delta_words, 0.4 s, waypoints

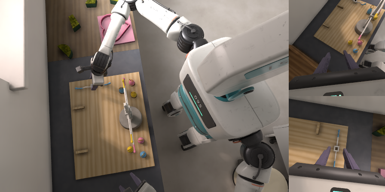R -270 996 347, -36 93 -6, -16 0 99, 53. L -67 890 -128, -34 89 29, 65 0 76, 56. Base. Camera 1915, 0 96 27, 100 0 0

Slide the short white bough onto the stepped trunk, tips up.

R left 2 down 18 near 1 tipaway 0 L right 15 down 14 away 19 tipaway 0
